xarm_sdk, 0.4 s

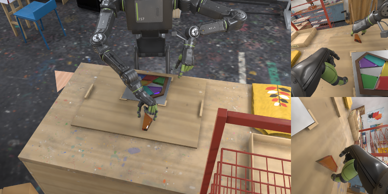R 686 -9 64, 51 -13 -85, 25 97 0, 44, tips 15 6 124, 15 87 125, 6 44 74, -10 40 66, -21 39 59. L 425 162 143, 6 -39 -92, -99 -14 0, 44, tips 15 -6 124, 15 -87 126, 6 -44 74, -10 -40 66, -21 -39 60. Base. Camera 1580 54 1111, -70 -5 -71, -3 100 -4
right.set_servo_cartesian([685.6, -8.6, 63.5, -179.9, 31.6, 165.8])
right.set_gripper_position(388)
right.move_thumb(15.2, 6.5, 124.2)
right.move_index(14.9, 86.8, 125.4)
right.move_middle(6.4, 43.7, 74.1)
right.move_ring(-10.1, 40.3, 66.3)
right.move_little(-21.1, 39.3, 59.3)
left.set_servo_cartesian([424.7, 162.3, 143.5, -179.8, -23.5, -81.8])
left.set_gripper_position(392)
left.move_thumb(15.0, -6.2, 124.4)
left.move_index(15.1, -87.3, 125.5)
left.move_middle(6.4, -43.7, 74.2)
left.move_ring(-9.8, -40.2, 65.9)
left.move_little(-21.5, -39.2, 59.7)
base.move(0.0, 0.0, 0.0)

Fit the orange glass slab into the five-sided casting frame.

right.set_servo_cartesian([685.9, -8.3, 42.1, -179.8, 31.6, 166.3])
right.set_gripper_position(303)
right.move_thumb(15.2, 13.8, 124.2)
right.move_index(15.0, 80.1, 125.5)
right.move_middle(6.5, 43.8, 73.9)
right.move_ring(-10.1, 40.3, 65.9)
right.move_little(-21.6, 39.5, 58.8)
left.set_servo_cartesian([424.7, 162.6, 143.6, -179.9, -23.5, -81.8])
left.set_gripper_position(395)
left.move_thumb(14.9, -5.9, 124.4)
left.move_index(15.1, -87.1, 125.5)
left.move_middle(6.5, -43.7, 73.6)
left.move_ring(-9.8, -39.9, 65.2)
left.move_little(-21.3, -39.3, 59.4)
base.move(0.0, 0.3, 0.0)
